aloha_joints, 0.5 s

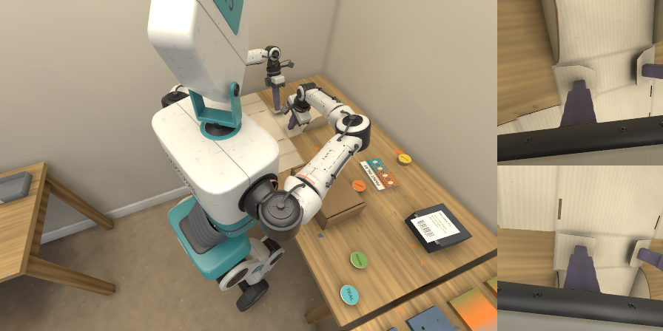R joints 94 -5 -106 65 102 -58 86, 504 151 28, 9 30 -95, 28 91 32, 0. L joints 82 44 -86 62 -76 86 -2, 551 297 27, -10 -30 -95, -29 -91 31, 0. Torso joints 282. Base. Camera -114 -381 794, 34 50 -80, 79 -62 -6
[1.435, 0.774, -1.503, 1.074, -1.323, 1.507, -0.027, 0.00, 1.634, -0.094, -1.856, 1.138, 1.782, -1.015, 1.495, 0.00, 0.282, 0.000, 0.000, 0.000]

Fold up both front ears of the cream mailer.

[1.636, 0.908, -1.565, 1.325, -1.402, 1.623, 0.123, 0.00, 1.822, -0.128, -1.800, 1.202, 1.896, -1.274, 1.582, 0.00, 0.282, 0.000, 0.000, 0.000]
